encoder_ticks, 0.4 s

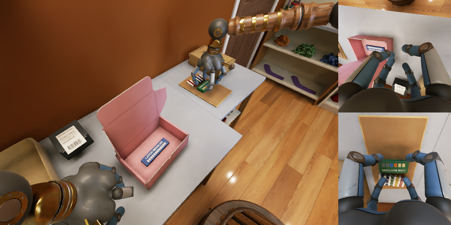R joints 59 73 -102 86 74 -77 -15, 701 -419 56, -1 0 -100, 71 71 0, 90, tips 0 -55 179, 55 0 179, 0 54 179, -55 0 179. L joints 75 64 -95 121 79 -84 4, 547 251 166, 1 -34 -94, -74 63 -24, 35, tips 0 42 181, 13 0 179, 0 -13 179, -49 1 183. Torso joints 406. Base. Camera 379 229 623, 44 -46 -77, -73 -68 -1
2723,2880,886,3022,2889,1170,1876,90,0,-55,179,55,0,179,0,54,179,-55,0,179,2899,2781,964,3430,2942,1097,2090,35,0,42,181,13,0,179,0,-13,179,-49,1,183,406,0,0,2048

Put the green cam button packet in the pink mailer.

2714,2872,871,3003,2882,1193,1873,90,0,-55,179,55,0,179,0,54,179,-55,0,179,2899,2781,965,3430,2943,1097,2090,34,0,42,181,13,0,179,0,-12,179,-49,1,183,405,0,0,2048
